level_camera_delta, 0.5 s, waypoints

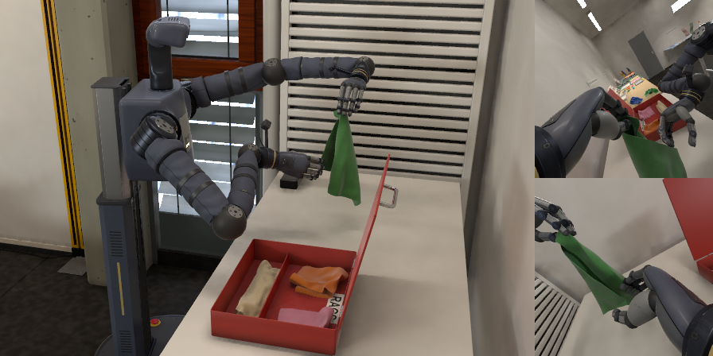R 151 703 1871, 61 34 71, 77 -3 -64, 40, tips 15 19 124, 21 74 125, 4 74 125, -13 75 122, -28 77 109. L 234 543 1890, -27 83 -50, 22 55 80, 0, tips 15 -43 123, 21 -54 126, 4 -53 125, -12 -47 122, -27 -50 109. Base. Camera 1747, 0 38 93, 100 0 0

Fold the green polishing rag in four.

R520513524500500500499t500500500l500500500 L500500500t502486494i499513495m500504498r500500500l500500500 B500500500
